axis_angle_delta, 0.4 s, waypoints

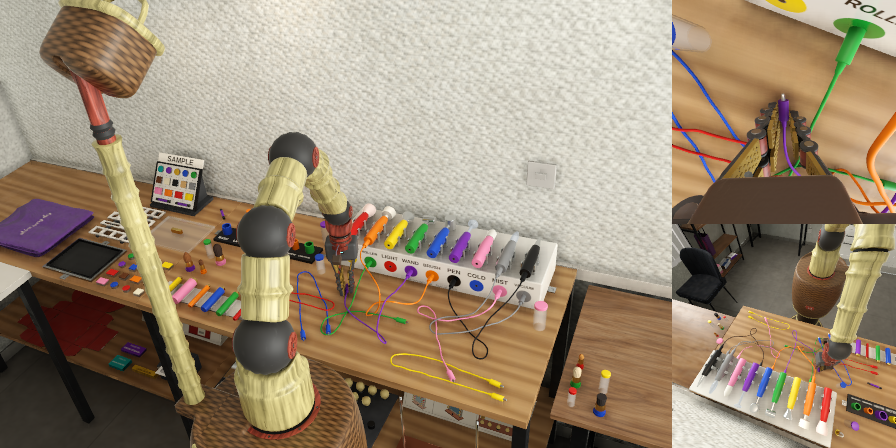R 609 148 22, -1 0 -100, 35 -94 -1, 13. Base. Camera -702 -671 1319, 70 44 -57, 46 -88 -11

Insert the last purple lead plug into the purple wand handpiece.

position: -1.1 -1.2 15.6; rotation: 0.00 -0.04 -1.00 3.4; gripper: 0.0
